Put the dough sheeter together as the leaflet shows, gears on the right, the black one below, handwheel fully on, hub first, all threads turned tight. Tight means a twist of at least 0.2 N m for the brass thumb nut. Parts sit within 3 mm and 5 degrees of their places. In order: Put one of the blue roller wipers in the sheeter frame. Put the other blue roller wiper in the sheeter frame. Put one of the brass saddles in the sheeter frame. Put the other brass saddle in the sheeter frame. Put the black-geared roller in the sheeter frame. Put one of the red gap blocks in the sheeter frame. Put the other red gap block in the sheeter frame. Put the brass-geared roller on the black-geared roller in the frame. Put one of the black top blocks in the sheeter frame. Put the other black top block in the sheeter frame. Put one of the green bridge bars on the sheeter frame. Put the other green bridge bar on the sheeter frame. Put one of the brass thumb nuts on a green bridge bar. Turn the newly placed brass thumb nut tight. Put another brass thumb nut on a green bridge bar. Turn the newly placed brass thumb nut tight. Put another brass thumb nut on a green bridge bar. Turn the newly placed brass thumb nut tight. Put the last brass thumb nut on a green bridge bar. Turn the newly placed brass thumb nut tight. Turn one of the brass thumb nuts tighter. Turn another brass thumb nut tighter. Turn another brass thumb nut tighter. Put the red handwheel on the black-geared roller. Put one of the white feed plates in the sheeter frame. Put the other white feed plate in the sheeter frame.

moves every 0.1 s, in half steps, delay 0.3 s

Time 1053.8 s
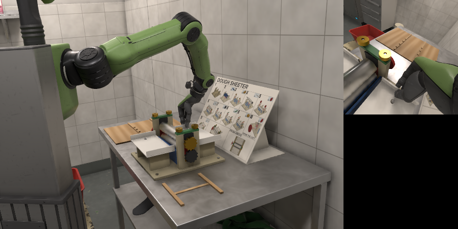C516 R508606577490595470442519579009t515532624i520556627m503555623r488552622e512504527

hold
Rr500503500
Ri500499500
hold
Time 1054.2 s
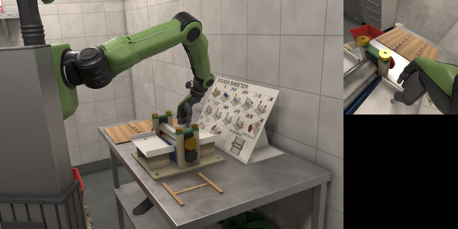C516 R508606577490595470442519579020t514529624i521565625m503563625r488562621e512504527

hold
R499496496
R499488496e500490500
R501476496500500500500e500478502
R499464494e500466502
R499454494e500458500
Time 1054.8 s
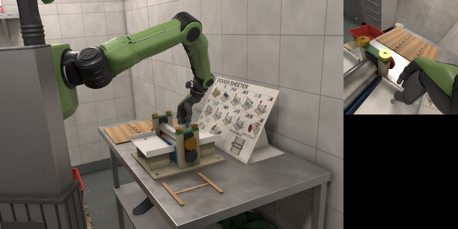C516 R508605577490595470442519579018t514530624i521564625m504563625r488564621e512503527

R499446494e500454500
R499442494e500454498
R499444494e500454500
R499452494e500456500
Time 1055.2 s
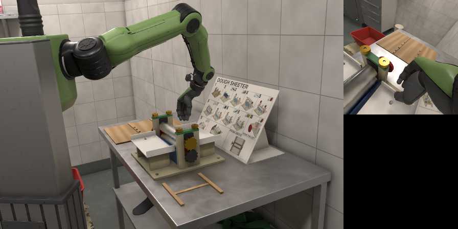C516 R508596577490595470442519579018t514530624i521564625m504563625r488564621e512494527

R499454494e498456502
R499452494e498456502
R499452494e500456500
R498452492e500456500
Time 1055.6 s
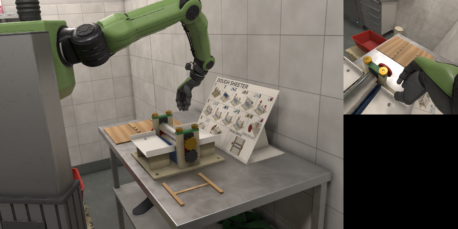C516 R508586577489595470441518579018t514530624i521564625m504563625r488564621e513486526

R498452492e500456500
R501452494e500456500
R501452494e500456500
R498454492e498456502
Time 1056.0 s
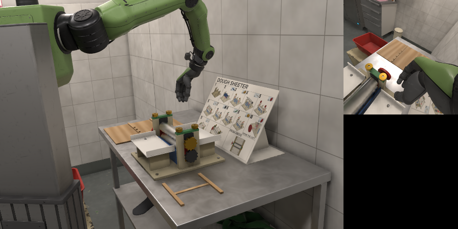C516 R508575577489595470441518579018t514530624i521564625m504563625r488564621e512474526

R498454492e498456502
R499460494e498458502
R499470494e499464504
R499482494e498480502
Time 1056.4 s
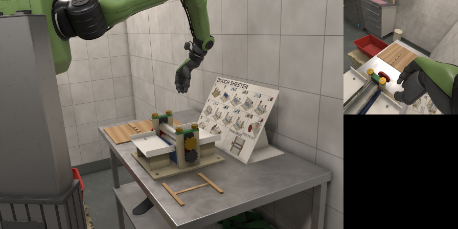C516 R508566577489595470441519579018t514530624i521564625m504563625r488564621e513466527

hold
hold
Rt501497500i500503500m500504500r500504500
Rt501488500i500512500m500513500r500512500
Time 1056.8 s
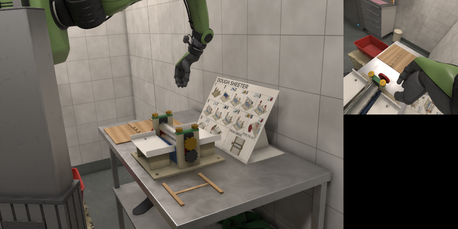C516 R508561577490595470442519579018t514530624i521564625m504563625r488564621e513459527

Rt500481500i500520500m500520500r500515501
Rt500475500i500524500m500523500r500520501
Rt500474500i500525500m500524500r500523500
Rt500476499i500523499m500524500r500526499
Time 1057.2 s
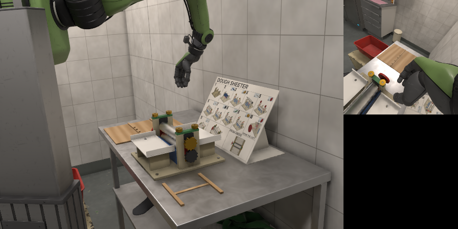C516 R509561577490595470442519579034t515523624i521571625m504571625r488572622e513459527

hold
hold
hold
Rr500501500
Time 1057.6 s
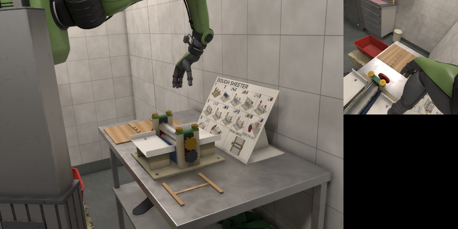C516 R509561577490595470442519579096t515489623i521605624m503604626r488604622e512459527

hold
hold
hold
hold
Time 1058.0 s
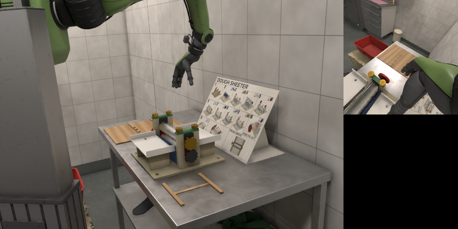C516 R508561577490595470442519579096t515488623i521606624m503606625r488607622e512459527

hold
hold
hold
hold
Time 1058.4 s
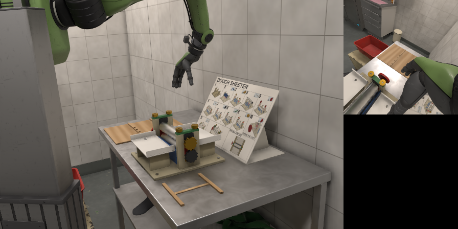C516 R509561577490595470442519579096t515488623i521606624m503606625r488607622e512459527

hold
hold
hold
hold
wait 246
done
